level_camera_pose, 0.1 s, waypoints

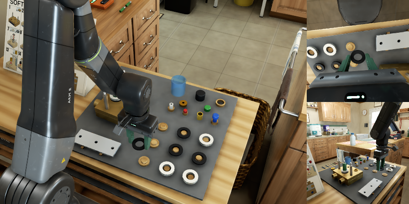R -49 773 597, 0 100 0, -90 0 44, 46. Base. Camera 1677, 0 71 71, 100 1 0
R488693399500600500410500544046 B500500500

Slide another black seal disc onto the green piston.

R484687411500600500410500544040
